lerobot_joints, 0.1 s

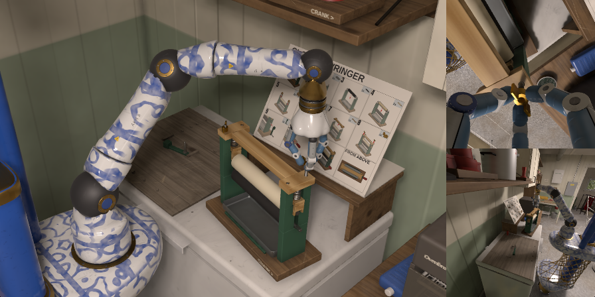R joints 0 38 -63 69 32 91 14, 475 -289 323, -1 -1 -100, 35 -94 0, 13, tips 0 -15 145, 13 7 145, -13 7 146. Torso joints 575. Base. Camera -419 -987 1121, 55 62 -56, 74 -67 -1
{"j1.pos": -0.2, "j2.pos": 38.2, "j3.pos": -62.6, "j4.pos": 69.2, "j5.pos": 32.3, "j6.pos": 90.9, "j7.pos": 13.6, "grip.pos": 9, "thumb_x.pos": 0.0, "thumb_y.pos": -14.6, "thumb_z.pos": 145.2, "index_x.pos": 13.3, "index_y.pos": 7.4, "index_z.pos": 145.1, "middle_x.pos": -12.5, "middle_y.pos": 6.5, "middle_z.pos": 145.7, "t1.pos": 574.9, "forward.pos": 0.0, "left.pos": 0.0, "turn_left.pos": 0.0}

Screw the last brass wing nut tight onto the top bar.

{"j1.pos": -0.3, "j2.pos": 38.8, "j3.pos": -62.6, "j4.pos": 68.9, "j5.pos": 31.8, "j6.pos": 91.0, "j7.pos": 13.7, "grip.pos": 0, "thumb_x.pos": 0.0, "thumb_y.pos": -11.9, "thumb_z.pos": 143.8, "index_x.pos": 5.5, "index_y.pos": 2.4, "index_z.pos": 140.7, "middle_x.pos": -8.2, "middle_y.pos": 6.4, "middle_z.pos": 144.3, "t1.pos": 574.9, "forward.pos": 0.0, "left.pos": -0.1, "turn_left.pos": 0.0}
